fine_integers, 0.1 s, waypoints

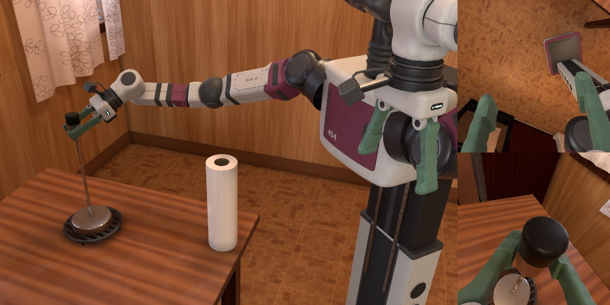R 638 -515 1089, 88 11 -47, 12 -99 1, 32. L 270 288 1325, 0 0 -100, 0 -100 0, 100. Camera 703 684 1652, -36 -79 -49, -91 41 -1
63818,-51503,108884,-26401,-1696,-15821,3196,27047,28762,132491,31414,2,6,10000

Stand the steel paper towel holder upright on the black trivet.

63828,-51520,108801,-26267,-1598,-15886,6532,27085,28740,132547,31417,1,0,10000
